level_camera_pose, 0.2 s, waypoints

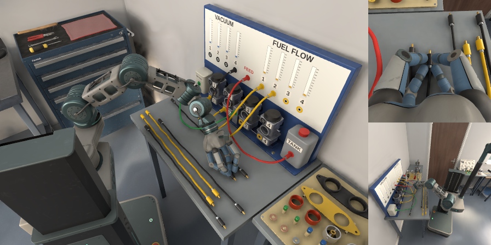R 119 777 532, 37 69 -62, -86 51 6, 17, tips 0 -19 157, 19 0 158, 0 18 156, -18 0 156. Base. Camera 800, -5 70 72, 100 7 0
R530694383537569438414551506017t500500500i500500500m500500500r500500500 B500500500

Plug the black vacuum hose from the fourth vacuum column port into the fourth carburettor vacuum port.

R530695383537570438414551506010t500505500i495500500m500498501r503500501
